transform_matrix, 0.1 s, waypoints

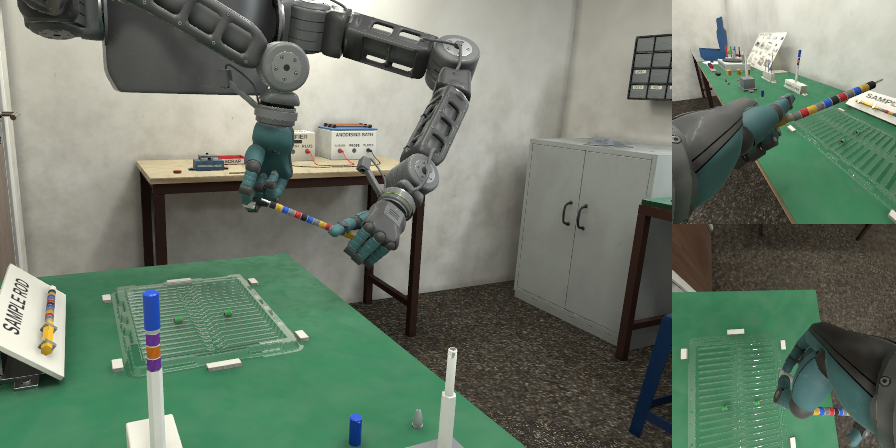R 425 5 143, 40 -45 -80, -68 43 -59, 0, tips 18 36 106, 19 57 108, 6 44 63, -10 42 56. L 500 128 58, -9 -65 -75, -94 31 -16, 0, tips 64 -96 80, 23 -47 56, 5 -45 53, -12 -43 47. Base. Camera 1255 -224 328, -88 40 -23, 41 91 3
right matrix: -0.608 -0.683 0.405 0.425 -0.783 0.432 -0.448 0.005 0.131 -0.589 -0.797 0.143; gripper: 0.000; thumb: 0.018 0.036 0.106; index: 0.019 0.057 0.108; middle: 0.006 0.044 0.063; ring: -0.010 0.042 0.056
left matrix: -0.334 -0.938 -0.087 0.500 -0.692 0.307 -0.653 0.128 0.640 -0.158 -0.752 0.058; gripper: 0.000; thumb: 0.064 -0.096 0.080; index: 0.023 -0.047 0.056; middle: 0.005 -0.045 0.053; ring: -0.012 -0.043 0.047
base: 0.000 0.000 0.000

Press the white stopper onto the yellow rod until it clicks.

right matrix: -0.370 -0.739 0.564 0.425 -0.886 0.099 -0.452 -0.011 0.278 -0.667 -0.691 0.160; thumb: 0.018 0.042 0.104; index: 0.020 0.051 0.104
left matrix: -0.416 -0.898 -0.144 0.487 -0.695 0.416 -0.587 0.131 0.587 -0.144 -0.797 0.064; index: 0.023 -0.049 0.055; middle: 0.005 -0.048 0.052; ring: -0.012 -0.045 0.046
base: -0.001 0.000 0.000
